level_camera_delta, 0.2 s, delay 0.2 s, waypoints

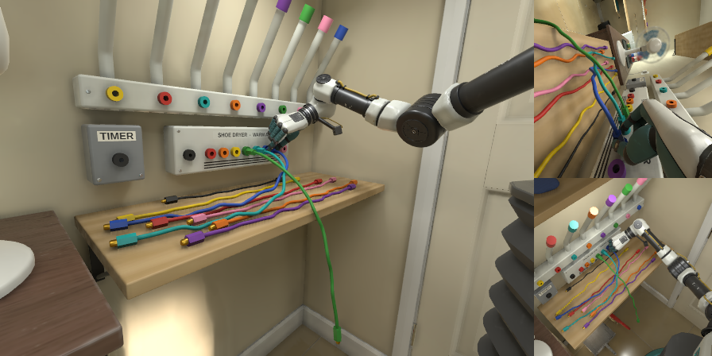R 18 73 808, -60 77 23, -55 -18 -82, 4, tips 18 31 124, 16 56 126, 6 45 63, -10 43 55, -22 42 51. Base. Camera 979, 1 20 98, 100 -3 0

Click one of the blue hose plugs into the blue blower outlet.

R502500501500501500496t500501500i500499500m500500500r500500500l501500500 B500500500
